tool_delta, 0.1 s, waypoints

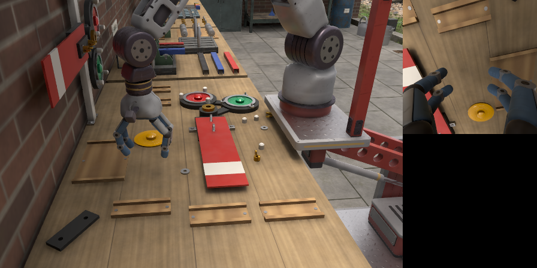R -142 438 759, 1 100 1, -99 1 11, 75, tips 18 -49 147, 18 42 144, -18 42 144, -18 -42 144. Base. Camera 522, 0 47 88, 100 1 0

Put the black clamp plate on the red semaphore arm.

R549525500499500504483t500511492i500493490m500493490r500507490 B500500500
